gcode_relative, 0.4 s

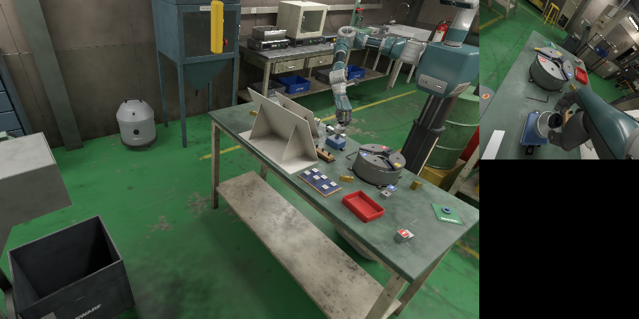R 460 -145 969, -2 0 -100, 23 97 -1, 40, tips 15 19 124, 24 74 125, 6 75 125, -10 40 66, -22 39 59. Base. Camera 1560 752 1618, -41 -71 -58, -89 46 6

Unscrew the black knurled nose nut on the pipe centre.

G91 G1 X-1.4 Y0.2 Z0.3 A0.0 B0.0 C0.0 S28.5
M100 (thumb) 0.1 6.1 -0.5
M100 (index) -0.3 -5.7 -0.5
M100 (middle) 0.0 -7.6 0.0
